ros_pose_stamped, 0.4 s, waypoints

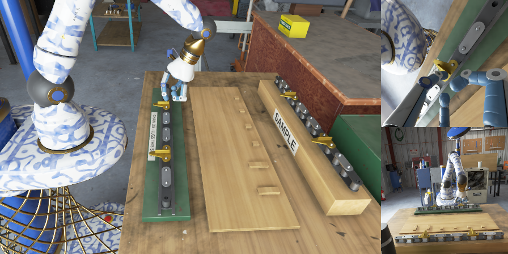R 365 133 81, -42 0 -91, 91 1 -42, 10, tips 0 0 146, 17 9 108, -17 10 108. Base. Camera 381 -628 533, 7 79 -60, 100 -5 5
pose: {position: {x: 0.3652, y: 0.1328, z: 0.0806}, orientation: {x: -0.685, y: -0.695, z: 0.154, w: 0.153}}
gripper: {position: 0.0098}
thumb: {thumb_x: 0.0000, thumb_y: 0.0003, thumb_z: 0.1465}
index: {index_x: 0.0168, index_y: 0.0094, index_z: 0.1079}
middle: {middle_x: -0.0165, middle_y: 0.0097, middle_z: 0.1082}
base: {forward: 0.0000, left: 0.0000, turn_left: 0.000}

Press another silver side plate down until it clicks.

pose: {position: {x: 0.3667, y: 0.0591, z: 0.0792}, orientation: {x: -0.685, y: -0.695, z: 0.153, w: 0.152}}
thumb: {thumb_x: 0.0000, thumb_y: 0.0001, thumb_z: 0.1471}
index: {index_x: 0.0169, index_y: 0.0094, index_z: 0.1078}
middle: {middle_x: -0.0168, middle_y: 0.0100, middle_z: 0.1082}
base: {forward: 0.0002, left: -0.0005, turn_left: -0.001}
